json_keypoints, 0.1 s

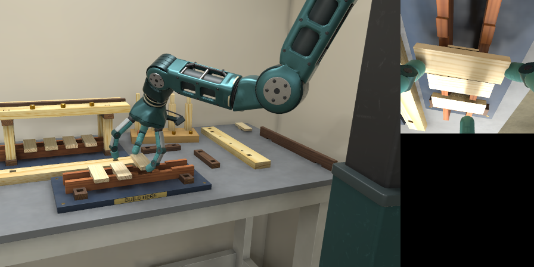R 398 361 88, 2 34 -94, -98 21 6, 90, tips 0 -60 153, 47 27 153, -39 23 153. Base. Camera -519 445 425, 92 -26 -28, -26 -97 5
{"arm": {"points": [395.7, 320.4, 201.0, 451.4, 349.6, 85.0, 344.3, 373.1, 91.5], "thumb": [0.0, -60.4, 152.6], "index": [46.8, 27.0, 152.8], "middle": [-39.2, 22.7, 152.6]}, "base": [0.0, 0.0, 0.000]}

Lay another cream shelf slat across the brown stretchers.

{"arm": {"points": [396.6, 320.1, 200.0, 445.1, 350.8, 84.4, 352.3, 371.1, 90.0], "thumb": [0.0, -50.9, 152.6], "index": [37.5, 20.8, 152.4], "middle": [-39.0, 22.4, 152.5]}, "base": [0.1, 0.0, 0.000]}
